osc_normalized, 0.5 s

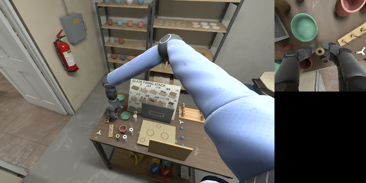R 782 -4 56, -1 0 -100, -65 76 0, 19, tips 0 -24 177, 15 13 178, -15 22 178. Base. Camera 140 -24 907, 71 -18 -69, -25 -97 0

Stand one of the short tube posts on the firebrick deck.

[0.000, 0.000, 0.000, 0.000, 0.000, 0.000, 1.00, 0.000, 0.069, -0.021, 0.000, -0.030, -0.017, 0.000, -0.058, -0.018, 0.000, 0.000, 0.000]
